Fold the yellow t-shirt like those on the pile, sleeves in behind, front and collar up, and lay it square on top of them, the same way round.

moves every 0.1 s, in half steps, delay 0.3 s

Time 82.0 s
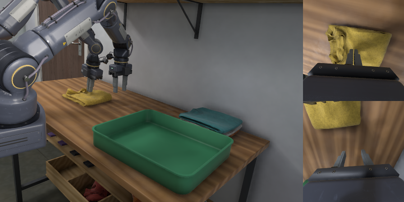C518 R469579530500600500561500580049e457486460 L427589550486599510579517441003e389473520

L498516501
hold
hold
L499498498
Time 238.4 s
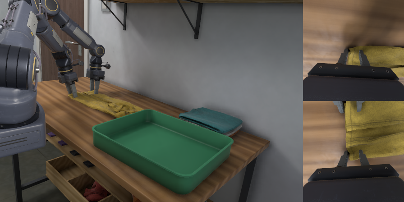C518 R407597551521597512573493432034e388495480 L428597573497599487572494431032e379490547

R499506498500500500495 L499506498500502500496
hold
R499506498501500502496 L497506500500500500495
R499506498
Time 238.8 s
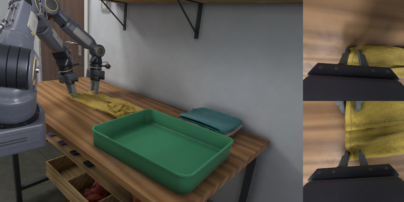C518 R407597551521597512573493432024e388495480 L429597573497599487572493431025e379490547

R497506500501500502495 L494506499501500502496
hold
R498506497500500500495 L494506499500500503494
R498506497
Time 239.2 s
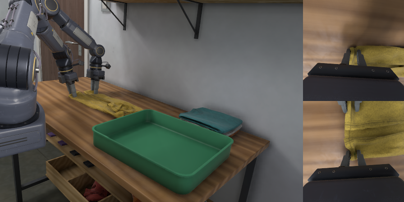C518 R407597551521597512573493432017e388495480 L429597573498599487572492431017e378490547

R498506497500500500496 L494506499501500502497
R498506497
R499508498501500502497 L496506498501498502497
R498506497
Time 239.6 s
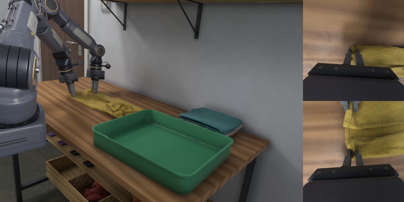C518 R406596551521597512573493432009e387495480 L428597573497599486572492431009e378491547

L496506498
L494506499
hold
R498508497498500501490 L496506498501500502490
L496506498
